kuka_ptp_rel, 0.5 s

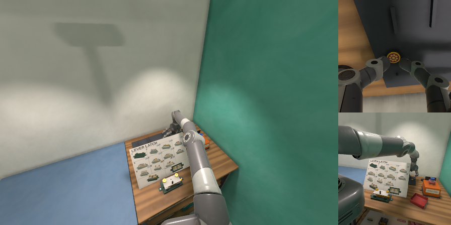R joints 13 84 38 29 -61 75 -109, 872 -44 47, 15 1 -99, -6 100 0, 15, tips 0 -20 176, 30 125 157, 0 18 178, -30 124 158. Torso joints 817. Base. Camera 28 143 905, 82 -13 -56, -15 -99 0

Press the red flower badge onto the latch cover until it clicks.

PTP_REL {A1 -0.70, A2 1.59, A3 -0.16, A4 -2.23, A5 0.16, A6 0.20, A7 -0.82}
